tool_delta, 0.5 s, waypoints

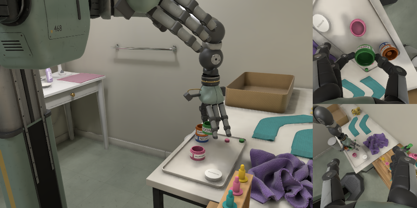R 46 28 534, 62 66 42, 48 10 -87, 126, tips 0 -75 145, 23 74 147, 0 74 147, -23 74 147. L 172 367 821, 1 100 -1, -27 1 96, 45, tips 0 32 144, 23 -85 141, 0 -30 146, -23 -88 141. Camera 473, -1 33 95, 100 4 0

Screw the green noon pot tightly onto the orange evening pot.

R500500500500500500500 L489573501500500379485t500475493i500507504m500538484r500499499
